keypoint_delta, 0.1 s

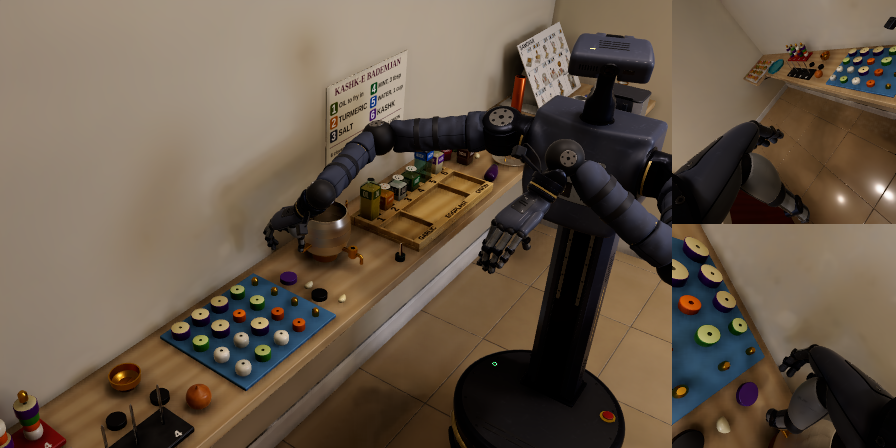R -116 1071 1589, 7 97 24, -96 0 28, 57, tips 15 11 124, 24 83 125, 6 83 125, -10 40 66, -22 39 60. L 351 825 1204, 0 100 0, 85 0 52, 96, tips 15 12 123, 21 -106 124, 4 -106 125, -13 -107 122, -28 -104 102. Base. Camera 1192, 1 53 85, 100 -1 0

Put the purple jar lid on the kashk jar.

R501540504504500498495500500t500500500i500500500m500500500r500500500l500500500 L500500500500500500500500499 B500500500
